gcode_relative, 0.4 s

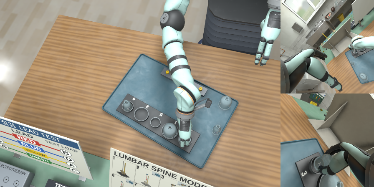R 696 -132 61, 0 0 -100, 100 9 0, 35, tips 13 14 105, 19 62 106, 5 62 106. L 495 25 415, 0 0 -100, -100 0 0, 81, tips 13 10 103, 18 -89 104, 3 -90 105. Camera 991 -110 1103, -37 -21 -90, -26 96 -11

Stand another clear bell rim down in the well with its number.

T1 G91 G1 X-0.1 Y1.1 Z-3.1 A0.0 B0.0 C0.0 S19.2
